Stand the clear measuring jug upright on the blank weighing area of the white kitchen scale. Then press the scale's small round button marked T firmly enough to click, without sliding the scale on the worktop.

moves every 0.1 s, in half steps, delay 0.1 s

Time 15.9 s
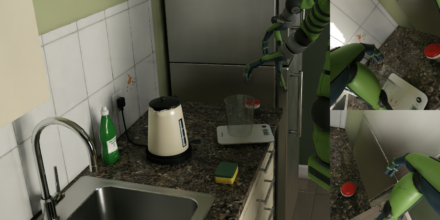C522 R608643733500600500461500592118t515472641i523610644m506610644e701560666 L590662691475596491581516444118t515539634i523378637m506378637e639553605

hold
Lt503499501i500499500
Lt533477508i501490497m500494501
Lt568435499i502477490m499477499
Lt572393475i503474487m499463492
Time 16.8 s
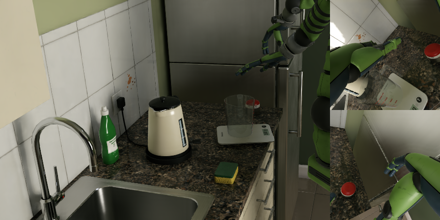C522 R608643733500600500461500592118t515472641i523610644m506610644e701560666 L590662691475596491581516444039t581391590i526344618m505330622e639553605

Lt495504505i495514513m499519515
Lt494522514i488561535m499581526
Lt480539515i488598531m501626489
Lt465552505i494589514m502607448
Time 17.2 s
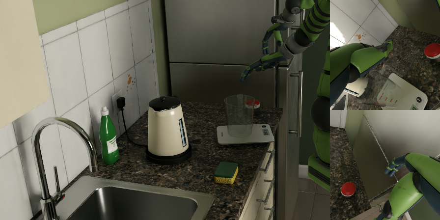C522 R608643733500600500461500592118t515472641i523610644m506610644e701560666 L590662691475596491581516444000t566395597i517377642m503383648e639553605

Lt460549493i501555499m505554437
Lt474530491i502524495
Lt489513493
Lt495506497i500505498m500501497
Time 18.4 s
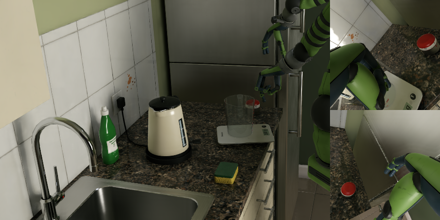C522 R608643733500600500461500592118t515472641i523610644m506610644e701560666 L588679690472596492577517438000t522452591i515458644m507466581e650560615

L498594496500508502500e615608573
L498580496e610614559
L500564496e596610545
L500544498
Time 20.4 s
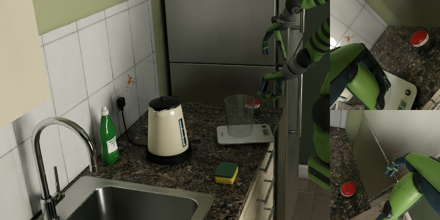C522 R608643733500600500461500592118t515472641i523610644m506610644e701560666 L592678689471595493574518435000t522452591i515458644m507466581e658564616

L544396490
L540406490
L536420492
L528440494
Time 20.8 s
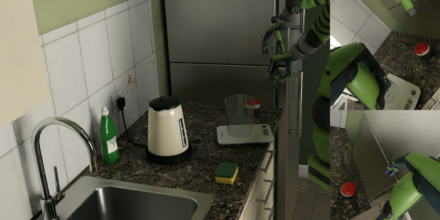C522 R608643733500600500461500592118t515472641i523610644m506610644e701560666 L599659687471595493574518435000t522452591i515458644m507466581e643553598

L520460496
L510480496
hold
hold
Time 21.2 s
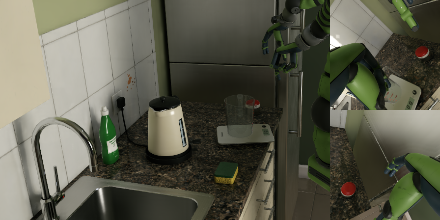C522 R608643733500600500461500592118t515472641i523610644m506610644e701560666 L603653687471595493574517435000t522452591i515458644m507466581e638551592

hold
Lt500500503i500497501m500500501
Lt499504522i498480504m499499511
Lt497527547i500458505m498484539
Lt495557548i505448502m497451557
Lt495569527i505458498m500429547
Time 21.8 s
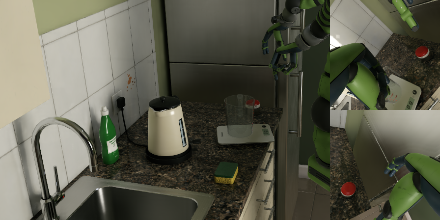C522 R608643733500600500461500592118t515472641i523610644m506610644e701560666 L603653687471595493574517435005t520465627i514429649m505460609e638551592

Lt497547505i504473495m500449521
Lt499523496i505485496m502471503
Lt499509497m501487500
Li503496499
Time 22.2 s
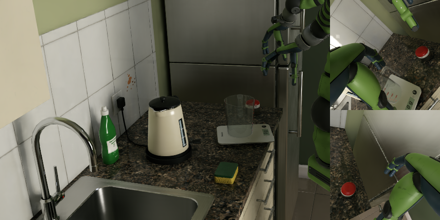C522 R608643733500600500461500592118t515472641i523610644m506610644e701560666 L603653687471595493574517435115t516525642i521392644m505396643e638551592

Lt500502499
hold
hold
hold
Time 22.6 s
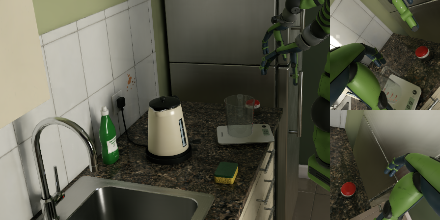C522 R608643733500600500461500592118t515472641i523610644m506610644e701560666 L603653687471595493574517435118t515527641i523390644m506390644e638551592

hold
hold
hold
hold
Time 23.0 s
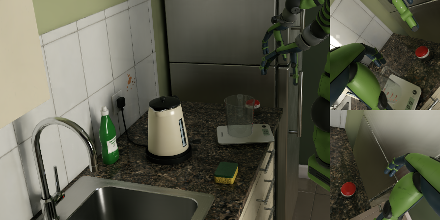C522 R608643733500600500461500592118t515472641i523610644m506610644e701560666 L603653687471595493574517435118t515528641i523390644m506390644e638551592

hold
hold
hold
hold
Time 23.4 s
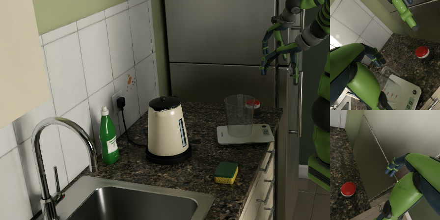C522 R608643733500600500461500592118t515472641i523610644m506610644e701560666 L603653687471595493574517435118t515528641i523390644m506390644e638551592

done
